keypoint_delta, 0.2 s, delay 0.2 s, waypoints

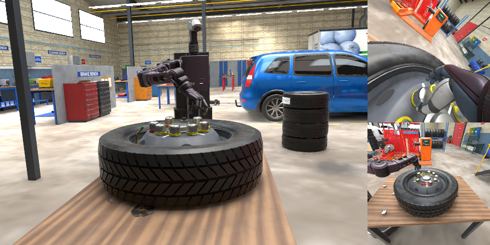R 59 194 1381, 0 100 -1, 91 0 -42, 54, tips 12 6 105, 20 72 106, 6 72 105, -8 33 54, -18 32 49. Base. Camera 463, -1 17 99, 100 3 0

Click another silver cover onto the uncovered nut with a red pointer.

R526488593491499487511499518t500498500i500503500m500503500r500500501l500500501 B501499500
